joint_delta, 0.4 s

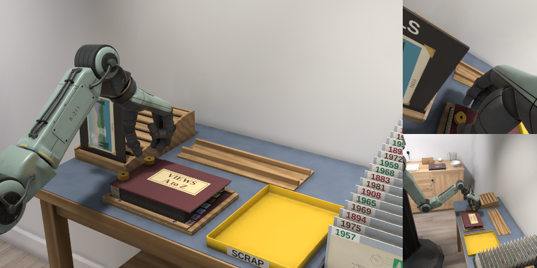R joints -48 14 111 -11 -90 14, 466 404 92, 0 -1 -100, 86 51 -1, 33, tips 20 30 148, 31 82 149, 8 82 149, -14 49 79. Torso joints 625. Base. Camera 394 -822 666, 14 90 -41, 99 -17 -2

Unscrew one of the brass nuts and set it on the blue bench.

R501497499503505500503t500499500i500502501m500502501r499500501 B500500500
